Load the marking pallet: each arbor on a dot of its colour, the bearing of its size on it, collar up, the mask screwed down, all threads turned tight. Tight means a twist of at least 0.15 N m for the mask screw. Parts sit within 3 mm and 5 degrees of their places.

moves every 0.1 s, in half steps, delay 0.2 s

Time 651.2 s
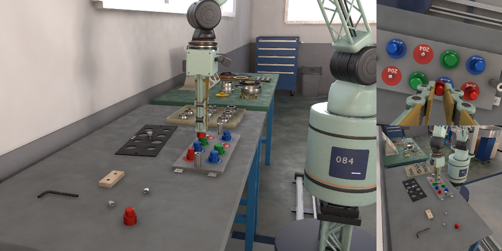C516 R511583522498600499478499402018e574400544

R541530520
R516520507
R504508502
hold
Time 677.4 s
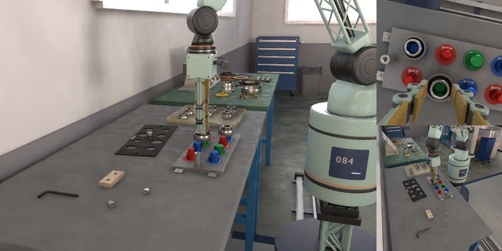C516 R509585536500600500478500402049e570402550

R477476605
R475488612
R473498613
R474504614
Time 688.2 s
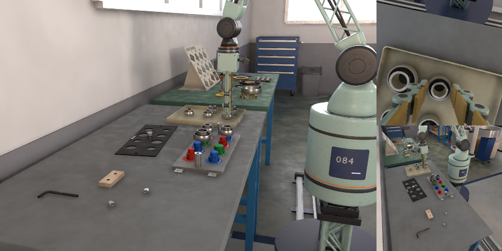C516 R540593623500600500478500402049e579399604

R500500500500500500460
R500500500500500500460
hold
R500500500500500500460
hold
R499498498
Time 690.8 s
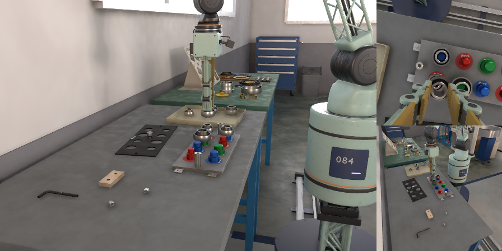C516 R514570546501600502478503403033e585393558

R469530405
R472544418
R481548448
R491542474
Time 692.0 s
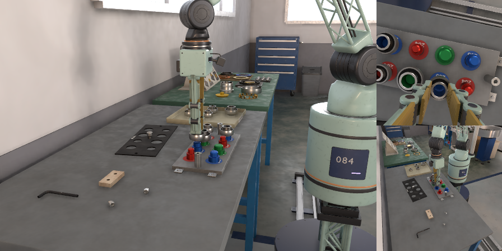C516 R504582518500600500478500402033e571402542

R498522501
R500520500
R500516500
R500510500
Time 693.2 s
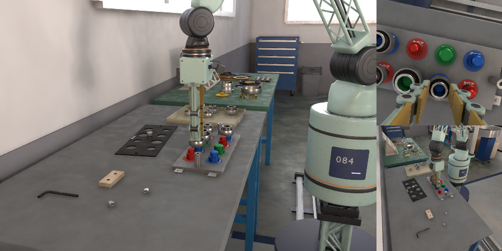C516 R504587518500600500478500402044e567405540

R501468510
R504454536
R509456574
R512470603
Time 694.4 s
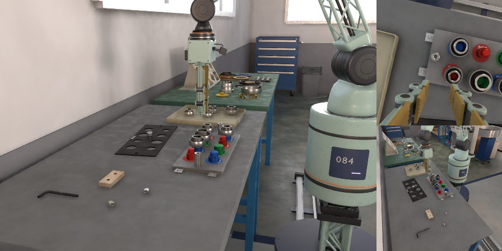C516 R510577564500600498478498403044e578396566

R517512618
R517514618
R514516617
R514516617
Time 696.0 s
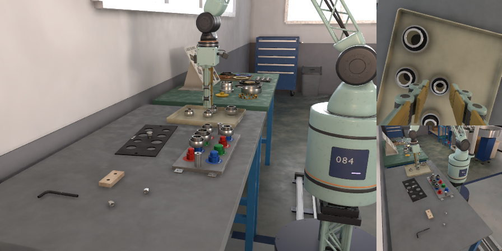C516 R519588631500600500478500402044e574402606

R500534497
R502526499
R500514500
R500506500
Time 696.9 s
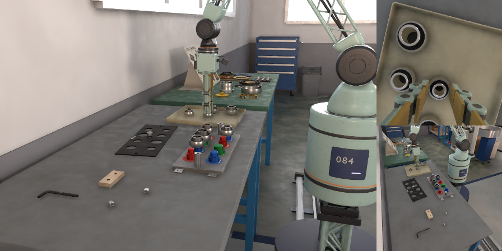C516 R519594630500600500478500402044e569405607

R500500500500500500462
hold
hold
R502498499
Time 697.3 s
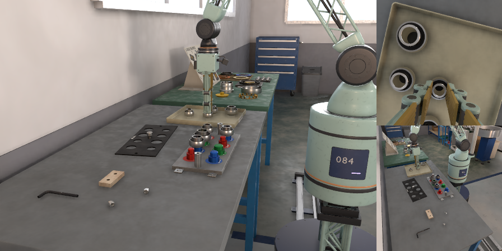C516 R519594630500600500478500402028e569405607

R501482492
R502464477
R504452449
R506452421
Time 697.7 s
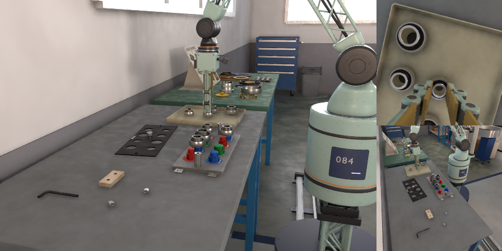C516 R519592629500600500478500403028e570405606

R507458401
R508466398
R508472396
R508474396
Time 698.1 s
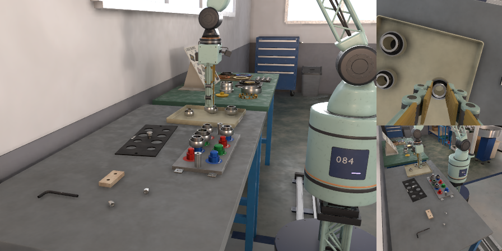C516 R520583613500600502478502403028e578398595

R509476394
R509482394
R508484393
R508486393
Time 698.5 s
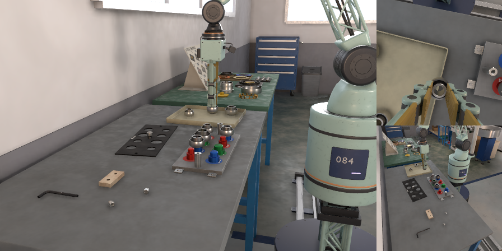C516 R522578591500600502478502403028e583394581

R508488393
R508490393
R510492392
R510496392
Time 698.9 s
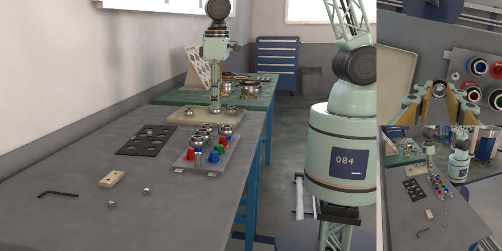C516 R523575569500600503478502403028e587391570

R508502393
R508508393
R508518398
R507526410
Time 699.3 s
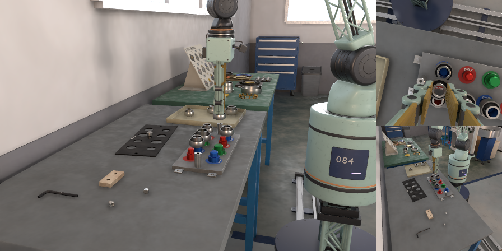C516 R525574547500600503478502403028e589391559

R503532436
R503532466
R500522487
hold
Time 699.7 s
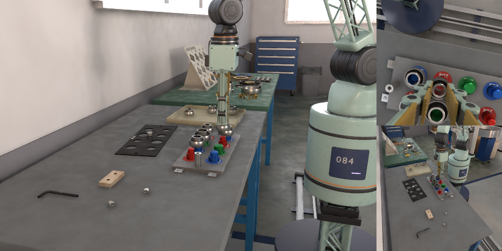C516 R527580531500600502478502402028e585394549

hold
hold
R500508500
R500518500
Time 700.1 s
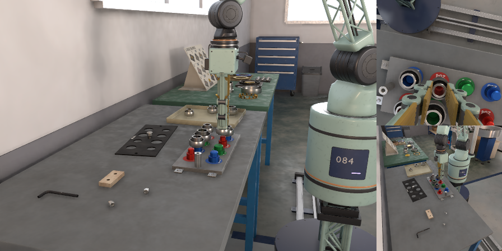C516 R526582530500600500478500402028e583395548

R500524500
R500522500
R500516500
R500510500
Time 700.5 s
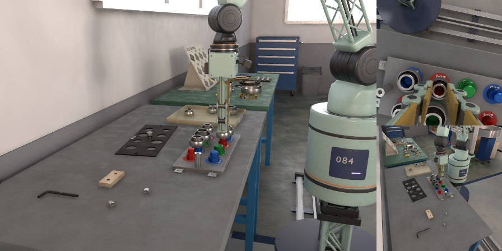C516 R526585530500600500478500402028e580397547

hold
hold
R500500500
hold
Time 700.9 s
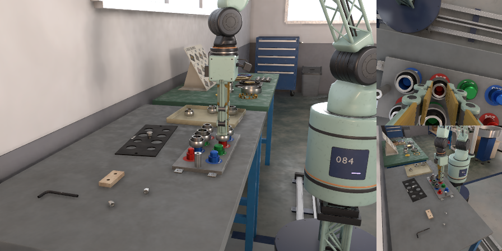C516 R526587530500600500478500402028e578398546

R500500500500500500516
hold
hold
hold
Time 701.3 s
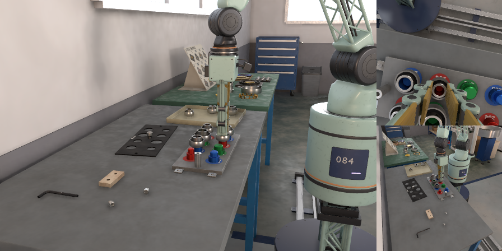C516 R526587530500600500478500402032e578398546

R500496500
R498476504
R495454515
R488444547
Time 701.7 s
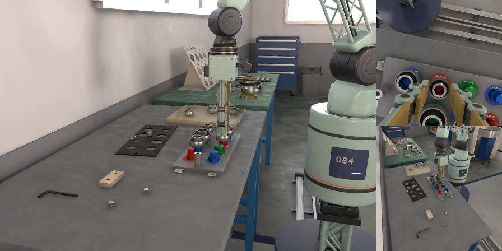C516 R526587530500600500478500402044e578398546

R478448579
R472462603
R469476611
R467492615
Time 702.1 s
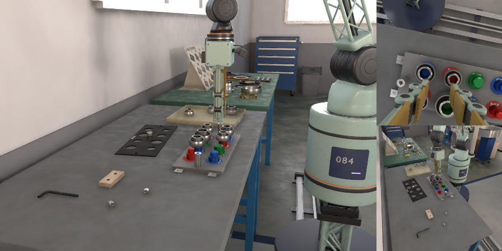C516 R523576541500600499478499402044e586393554

R470498615
R469504617
R469508617
R469512617
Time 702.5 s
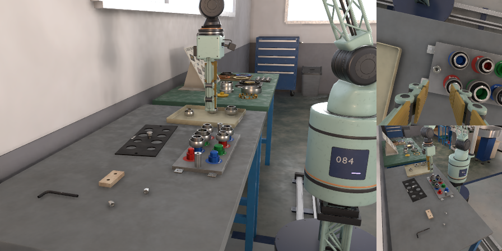C516 R517574564500600498478498402044e585392567

R469512617
R469516617
R470518615
R469520614
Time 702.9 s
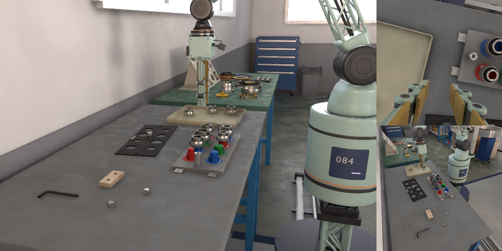C516 R511576588501600497478498402044e580395579

R470520615
R470524615
R470526613
R469530611
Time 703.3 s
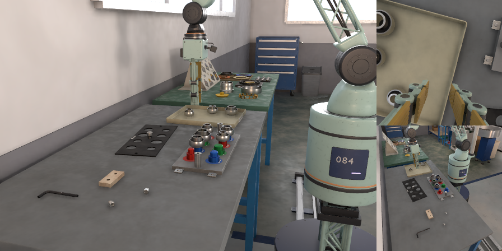C516 R505580611501600498478498402044e573400592

R472532603
R478530582
R485524553
R494514526
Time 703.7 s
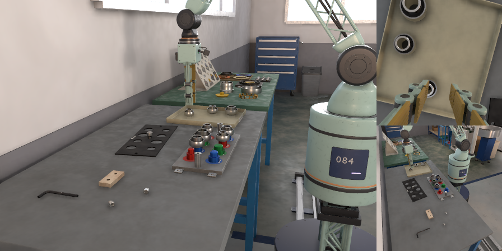C516 R499585633501600498478498402044e566407605

hold
hold
hold
R499514498
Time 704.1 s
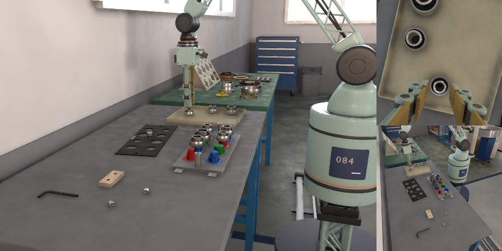C516 R498588638500600499478499402044e563410609

R500528497
R500534497
R502528499
R500516500
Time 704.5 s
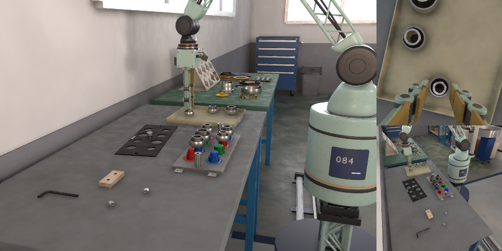C516 R498592638500600500478500402044e562411609

hold
hold
hold
hold
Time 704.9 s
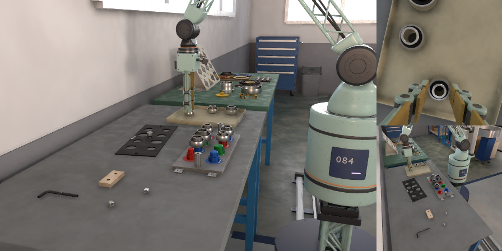C516 R498594637500600500478500402044e559413610

R500500500500500500460
R500500500500500500460
R500500500500500500460
R500500500500500500460
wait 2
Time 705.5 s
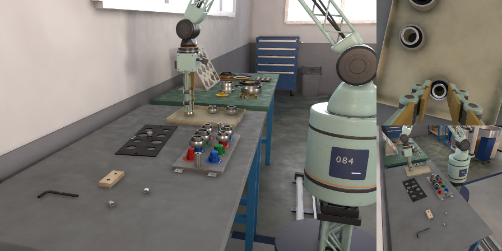C516 R498594638500600500478500402028e559413610

R499488496
R500468484
R500450457
R501446425
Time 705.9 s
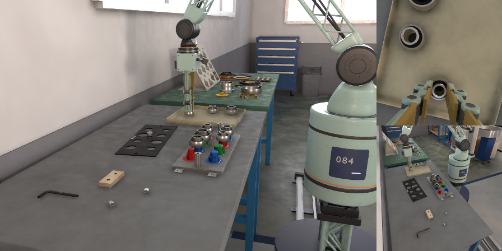C516 R498594637500600500478500402028e560413610

R502454401
R503462390
R503470387
R503474384
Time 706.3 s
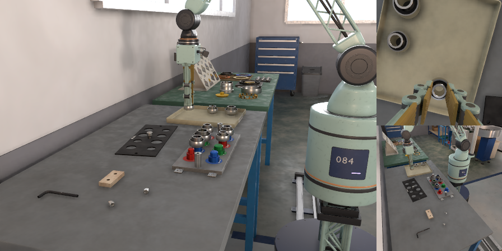C516 R498583621500600502478502403028e567404595

R503478384
R503480384
R502484382
R502486382
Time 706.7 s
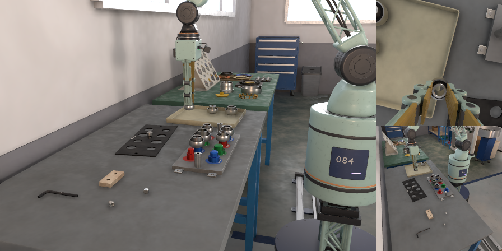C516 R498578600500600502478502403028e570401585

R502488382
R502488382
R502492382
R502494382
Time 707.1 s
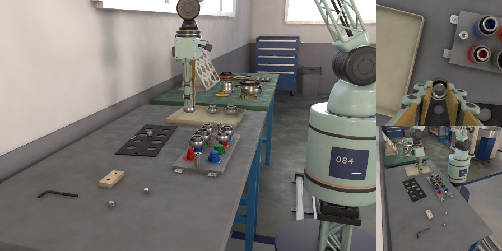C516 R498575576500600502478502403028e573399572

R502496382
R502496382
R502500382
R503502381
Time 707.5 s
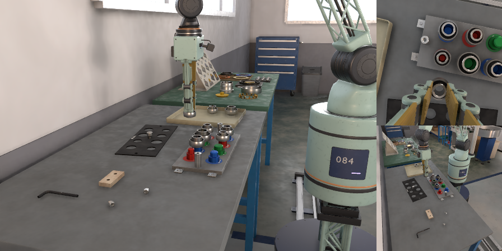C516 R499573551500600502478502403028e574398560

R500506381
R502510382
R502518385
R503524390
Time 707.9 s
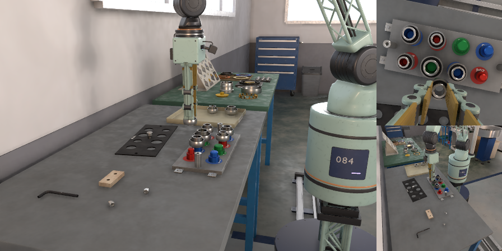C516 R499573527500600502478502403028e573400547

R501532409
R499536440
R498530470
R501516492
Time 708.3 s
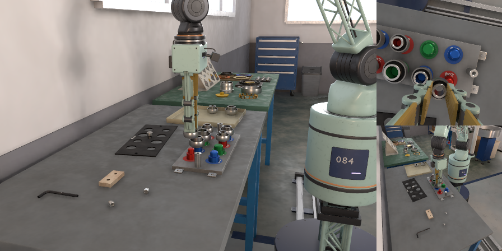C516 R499578505500600502478502403028e570404534

R500504500
hold
hold
R500508500
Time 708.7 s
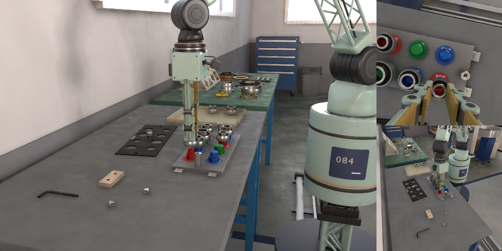C516 R499582501500600500478500402028e568406532

R500518500
R500524500
R500522500
R500516500
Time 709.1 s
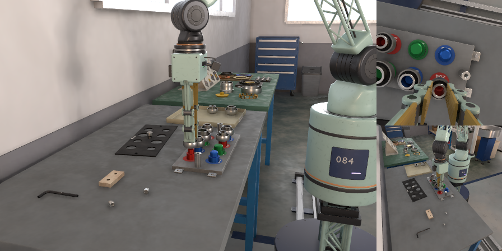C516 R499584501500600500478500402028e567407532

R500510500
R500504500
hold
hold
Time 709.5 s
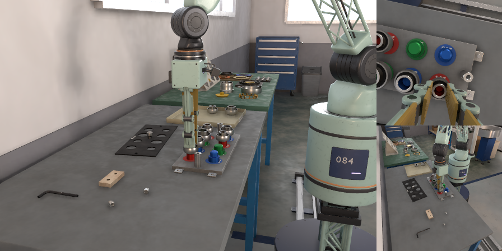C516 R499587501500600500478500402028e564409531

R500500500500500500527
hold
hold
hold
hold
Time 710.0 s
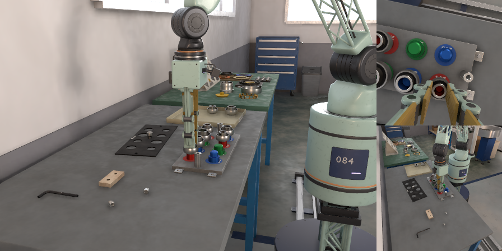C516 R499588501500600500478500402034e564409531

hold
R500488503
R501468507
R509452526
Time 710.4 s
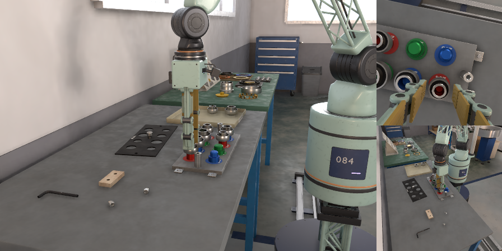C516 R499587501500600500478500402055e564409531

R520450557
R528456584
R532468599
R533480603
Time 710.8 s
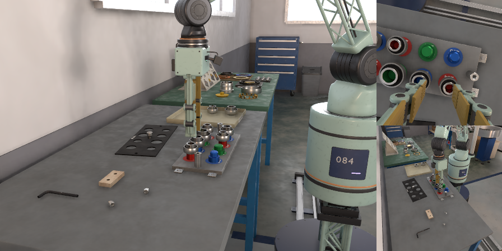C516 R502578509500600500478500402055e571404536

R535490605
R535494605
R535498605
R536500606
